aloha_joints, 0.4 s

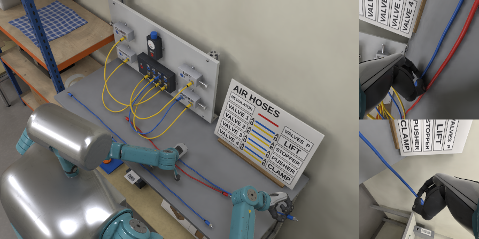R joints 50 63 -46 105 14 -79 20, 550 -503 155, 5 -72 -69, 100 1 6, 0, tips 18 36 107, 20 54 108, 6 45 62. L joints 49 -1 -64 78 -12 -97 48, 533 47 0, 7 46 -88, -100 0 -7, 0, tips 17 -34 106, 20 -52 108, 6 -43 71. Torso joints 300. Base. Camera -98 -592 1337, 46 44 -77, 69 -72 0
[0.848, -0.009, -1.126, 1.364, -0.216, -1.690, 0.841, 0.00, 0.017, -0.034, 0.106, 0.020, -0.052, 0.108, 0.006, -0.043, 0.071, 0.876, 1.107, -0.799, 1.828, 0.246, -1.379, 0.357, 0.00, 0.018, 0.036, 0.107, 0.020, 0.054, 0.108, 0.006, 0.045, 0.062, 0.300, 0.000, 0.000, 0.000]

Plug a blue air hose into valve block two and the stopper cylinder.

[0.870, -0.004, -1.105, 1.423, -0.206, -1.749, 0.803, 0.00, 0.018, -0.041, 0.103, 0.020, -0.044, 0.104, 0.006, -0.043, 0.066, 0.876, 1.107, -0.799, 1.828, 0.246, -1.379, 0.356, 0.00, 0.019, 0.043, 0.103, 0.020, 0.048, 0.105, 0.006, 0.045, 0.062, 0.300, 0.000, 0.000, 0.000]
